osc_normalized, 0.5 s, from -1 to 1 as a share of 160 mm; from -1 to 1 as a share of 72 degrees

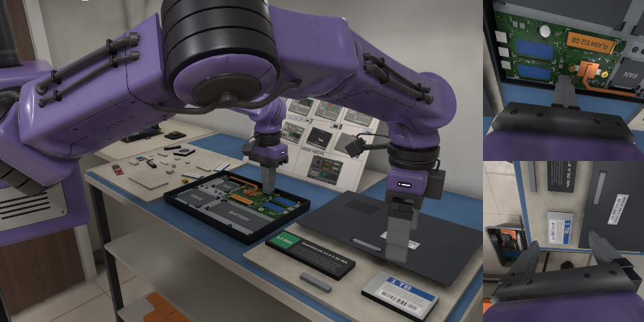R 555 -407 116, 0 0 -100, 87 50 0, 94. L 577 20 34, 0 0 -100, -26 96 0, 0. Base. Camera 94 -742 445, 44 83 -35, 87 -48 -4

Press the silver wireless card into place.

[0.000, 0.000, 0.000, 0.000, 0.000, 0.000, -1.00, -0.004, -0.005, -0.097, 0.000, 0.000, 0.000, 1.00, 0.000, 0.000, 0.000]
